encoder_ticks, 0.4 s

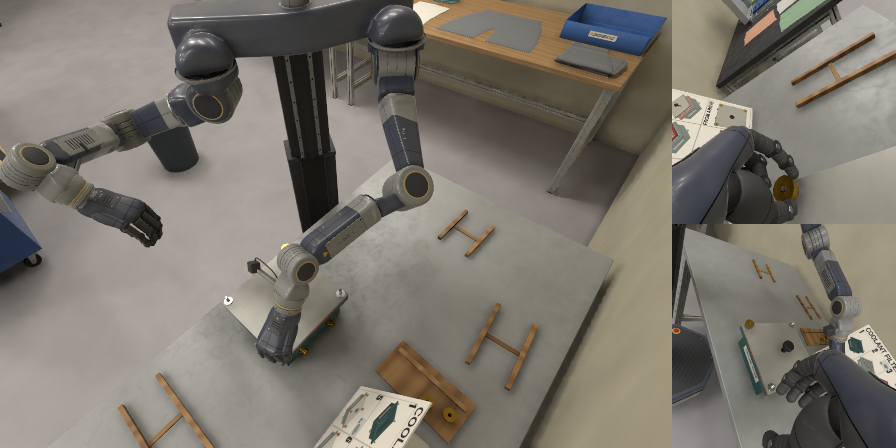R joints 107 70 -69 95 110 -109 -80, 265 -436 322, 0 -1 -100, 26 97 -1, 40, tips 15 19 124, 21 74 126, 4 74 125, -13 75 122, -28 76 109. L joints -14 57 -71 53 36 -50 30, 524 -193 126, 0 0 -100, -76 65 0, 7, tips 9 -30 125, 27 -60 125, 7 -44 70, -10 -40 63, -21 -40 57. Torso joints 753. Base. Camera 855 -88 916, -64 10 -76, 22 97 -5
3263,2847,1262,3129,3297,806,1138,40,15,19,124,21,74,126,4,74,125,-13,75,122,-28,76,109,1891,2698,1240,2647,2456,1481,2384,7,9,-30,125,27,-60,125,7,-44,70,-10,-40,63,-21,-40,57,753,0,0,2048

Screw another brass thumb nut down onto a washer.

3262,2848,1262,3128,3297,806,1138,40,15,19,124,21,74,126,4,73,125,-13,75,122,-28,77,109,1892,2699,1241,2642,2457,1484,2378,11,-2,-28,124,31,-65,125,7,-44,69,-10,-40,63,-21,-40,56,753,0,0,2048
